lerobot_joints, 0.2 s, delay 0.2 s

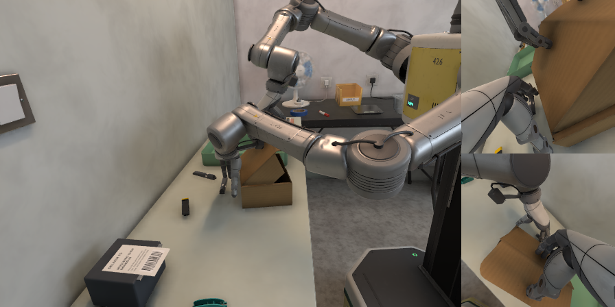R joints 115 38 -109 91 -79 57 -109, 583 9 957, -31 -1 -95, 95 2 -31, 67, tips 12 9 134, 25 93 135, 6 92 135, -11 93 131. L joints 63 34 -49 79 90 -70 -37, 713 65 839, -1 0 -100, -10 100 0, 104, tips 9 10 133, 25 -113 135, 7 -112 135, -11 -113 132. Torso joints 643. Base. Camera 678 844 1257, 5 -93 -38, -100 -2 -9
{"right_j1.pos": 114.7, "right_j2.pos": 37.5, "right_j3.pos": -108.7, "right_j4.pos": 90.9, "right_j5.pos": -79.1, "right_j6.pos": 57.5, "right_j7.pos": -108.8, "right_grip.pos": 65, "right_thumb_x.pos": 11.7, "right_thumb_y.pos": 8.9, "right_thumb_z.pos": 134.1, "right_index_x.pos": 24.7, "right_index_y.pos": 92.8, "right_index_z.pos": 135.4, "right_middle_x.pos": 6.1, "right_middle_y.pos": 92.3, "right_middle_z.pos": 135.2, "right_ring_x.pos": -11.2, "right_ring_y.pos": 93.4, "right_ring_z.pos": 131.3, "left_j1.pos": 62.5, "left_j2.pos": 34.1, "left_j3.pos": -48.7, "left_j4.pos": 79.4, "left_j5.pos": 89.5, "left_j6.pos": -70.4, "left_j7.pos": -37.4, "left_grip.pos": 100, "left_thumb_x.pos": 8.8, "left_thumb_y.pos": 10.1, "left_thumb_z.pos": 132.9, "left_index_x.pos": 24.9, "left_index_y.pos": -112.5, "left_index_z.pos": 134.6, "left_middle_x.pos": 6.8, "left_middle_y.pos": -112.4, "left_middle_z.pos": 135.3, "left_ring_x.pos": -11.2, "left_ring_y.pos": -113.3, "left_ring_z.pos": 131.6, "t1.pos": 642.7, "forward.pos": 0.0, "left.pos": 0.0, "turn_left.pos": 0.0}

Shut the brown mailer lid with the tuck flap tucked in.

{"right_j1.pos": 115.6, "right_j2.pos": 37.6, "right_j3.pos": -109.4, "right_j4.pos": 92.8, "right_j5.pos": -82.0, "right_j6.pos": 56.0, "right_j7.pos": -105.5, "right_grip.pos": 65, "right_thumb_x.pos": 11.8, "right_thumb_y.pos": 9.0, "right_thumb_z.pos": 134.3, "right_index_x.pos": 24.7, "right_index_y.pos": 92.3, "right_index_z.pos": 135.3, "right_middle_x.pos": 6.4, "right_middle_y.pos": 93.3, "right_middle_z.pos": 135.2, "right_ring_x.pos": -11.1, "right_ring_y.pos": 93.5, "right_ring_z.pos": 131.3, "left_j1.pos": 62.2, "left_j2.pos": 34.4, "left_j3.pos": -48.7, "left_j4.pos": 80.4, "left_j5.pos": 89.3, "left_j6.pos": -70.3, "left_j7.pos": -36.8, "left_grip.pos": 100, "left_thumb_x.pos": 8.7, "left_thumb_y.pos": 9.5, "left_thumb_z.pos": 132.8, "left_index_x.pos": 24.8, "left_index_y.pos": -112.0, "left_index_z.pos": 135.1, "left_middle_x.pos": 6.4, "left_middle_y.pos": -111.9, "left_middle_z.pos": 135.2, "left_ring_x.pos": -11.1, "left_ring_y.pos": -112.5, "left_ring_z.pos": 131.6, "t1.pos": 642.7, "forward.pos": 0.0, "left.pos": 0.0, "turn_left.pos": 0.0}
